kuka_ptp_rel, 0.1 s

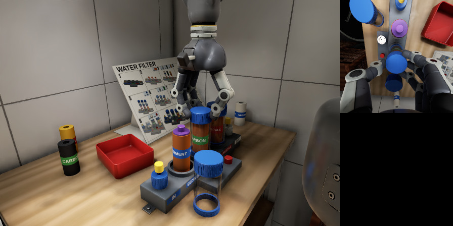R joints 27 33 42 118 -46 48 -10, 521 72 897, 0 0 -100, 83 56 0, 51, tips 0 -38 175, 30 23 178, 0 36 178, -30 19 177. Torso joints 753. Camera 41 310 1081, 90 -28 -34, -31 -95 -3

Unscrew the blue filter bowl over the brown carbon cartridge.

PTP_REL {A1 2.04, A2 1.27, A3 2.78, A4 -0.09, A5 -3.17, A6 1.47, A7 -10.04}
GRIP(35.9)
